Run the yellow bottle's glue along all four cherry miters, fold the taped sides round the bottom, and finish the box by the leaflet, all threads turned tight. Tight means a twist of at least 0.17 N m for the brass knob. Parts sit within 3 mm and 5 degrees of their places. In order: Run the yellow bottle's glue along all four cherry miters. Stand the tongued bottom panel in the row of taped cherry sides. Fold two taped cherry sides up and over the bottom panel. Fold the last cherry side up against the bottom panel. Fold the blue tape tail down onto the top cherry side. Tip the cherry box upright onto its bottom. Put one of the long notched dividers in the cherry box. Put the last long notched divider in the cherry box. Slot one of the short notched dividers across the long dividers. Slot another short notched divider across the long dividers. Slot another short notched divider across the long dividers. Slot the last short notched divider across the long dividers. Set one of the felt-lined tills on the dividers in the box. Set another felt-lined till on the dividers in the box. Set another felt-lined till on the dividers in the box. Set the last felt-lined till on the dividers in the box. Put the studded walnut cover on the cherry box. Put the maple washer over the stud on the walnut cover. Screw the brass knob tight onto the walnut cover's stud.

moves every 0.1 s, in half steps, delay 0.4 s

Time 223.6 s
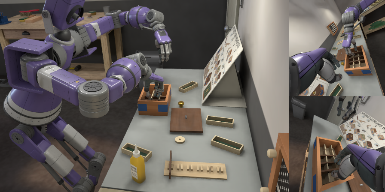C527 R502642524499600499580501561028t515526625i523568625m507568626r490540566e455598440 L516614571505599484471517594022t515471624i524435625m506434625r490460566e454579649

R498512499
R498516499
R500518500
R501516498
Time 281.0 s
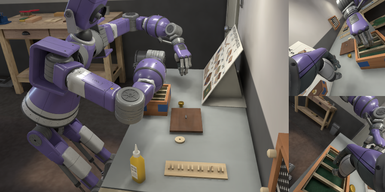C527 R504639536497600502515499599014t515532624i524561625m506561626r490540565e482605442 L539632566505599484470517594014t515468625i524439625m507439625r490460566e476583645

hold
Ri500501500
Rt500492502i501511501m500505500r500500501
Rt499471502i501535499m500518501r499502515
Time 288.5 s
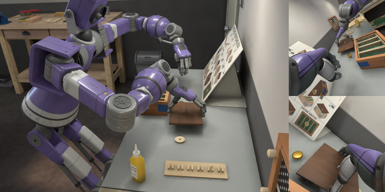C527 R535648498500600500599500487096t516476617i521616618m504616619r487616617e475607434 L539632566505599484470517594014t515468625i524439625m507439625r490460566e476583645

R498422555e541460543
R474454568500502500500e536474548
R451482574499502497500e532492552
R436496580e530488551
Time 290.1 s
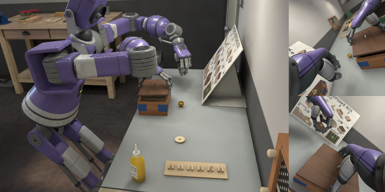C527 R504636535504600498599495484096t515476617i522616619m505616619r488616617e494578467 L539632566505599484470517594014t515468625i524439625m507439625r490460566e476583645

R501502498502502501500
R501506498
R501510498503502499500
R500510500
R498506504t499514504i499484505m499493502r500496501
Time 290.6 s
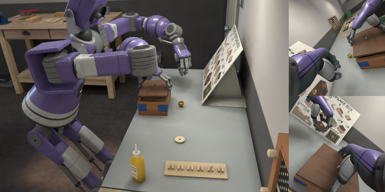C527 R504636535504600499598496483096t515476617i522616619m505616619r488616617e494577468 L539632566505599484470517594014t515468625i524439625m507439625r490460566e476583645

R497502505
R498504504501500503500
R499506502503500504500
R500508500504500505500t498512504i500483506m501491502r500497501
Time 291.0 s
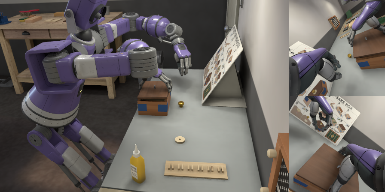C527 R504638535504600501598496481096t515476617i522616619m505616619r488616617e494579467 L539632566505599484470517594014t515468625i524439625m507439625r490460566e476583645

R501508498504500505500
R501508498
R501510498
hold
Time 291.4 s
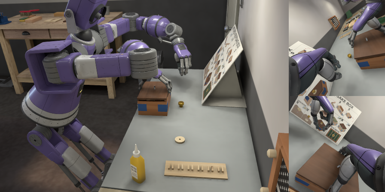C527 R504639536503600501598497481096t516477617i521617618m504617619r487617616e494580467 L539632566505599484470517594014t515468625i524439625m507439625r490460566e476583645

hold
R500502500500500500500t497512504i499482506r501497501
R498498499499500497500
R497498501499500497500
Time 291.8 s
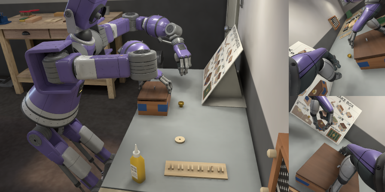C527 R504639536502600503598498481096t516476617i522617618m504616619r487617616e494581466 L539631566505599484470517594014t515468625i524439625m507439625r490460566e476583645

R495498502500498500500
R497500501501498503500
R500502500502500505500
R501504498501500507500t497511504
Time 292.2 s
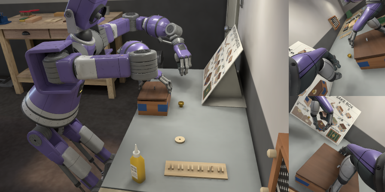C527 R504639536504600503598496482096t516476617i522616618m504616619r488617616e494581466 L539632566505599484470517594014t515468625i524439625m507439625r490460566e476583645

R503506499
R503506499501500503500
hold
R500502500
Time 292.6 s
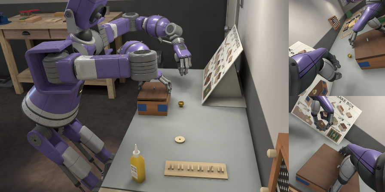C527 R504640536501600504598499482096t516476617i522616618m504616619r488617616e494581466 L539632566505599484470517594014t515468625i524439625m507439625r490460566e476583645

hold
hold
Rt499509504i500487505m500494502r500498501
Rt500503501i500496502m500498501r500499500
Rt500500499i500501500m500501500r500501500
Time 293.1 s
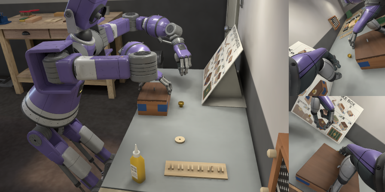C527 R504640536500600504598500482096t515476617i521616618m504616619r488617616e494582465 L539631566505599484470517594014t515468625i524439625m507439625r490460566e476583645

Rt499499499i500501499m500501499r500502499
Rt500497498i500501499m500502498r500502498
Rt497497498i500501498m500502498r500502498
Rt497494496i500506495m500506495r500506495
Rt500493493i499509492m500508493r500509493
Rt502495495i499507494m500507494
hold
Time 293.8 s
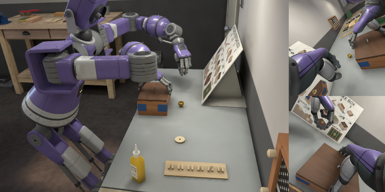C527 R504641536500600504598500482096t515474615i522618617m504618618r488618615e494582465 L539632566505599484470517594014t515468625i524439625m507439625r490460566e476583645

R500498500
R500490500
R500474500
R500448500e496464498
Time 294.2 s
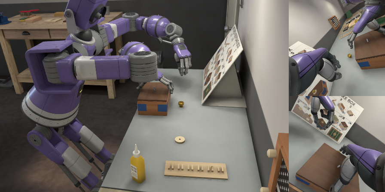C527 R504641536500600504598501482096t514466609i521626610m504626612r488627608e494582465 L539632566505599484470517594014t515468625i524439625m507439625r490460566e476583645

R500428500e493442501
R500446500e493448501
Re496478498
hold
